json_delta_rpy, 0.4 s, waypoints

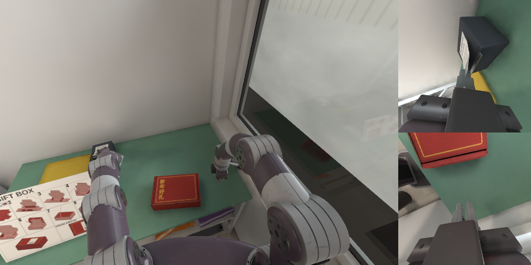R 448 -97 135, 3 1 -100, 100 9 3, 10. L 623 616 107, 47 78 -41, -45 -19 -87, 0. Base. Camera 25 2 872, 72 0 -69, 1 -100 0

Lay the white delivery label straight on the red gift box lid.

{"right": {"position": {"x": 0.7, "y": 0.6, "z": -0.5}}, "left": {"position": {"x": 13.1, "y": 5.3, "z": 43.8}, "rotation": {"roll": -0.2, "pitch": 0.1, "yaw": 0.0}}, "base": {"forward": 0.1, "left": -0.1, "turn_left": 0.0}}
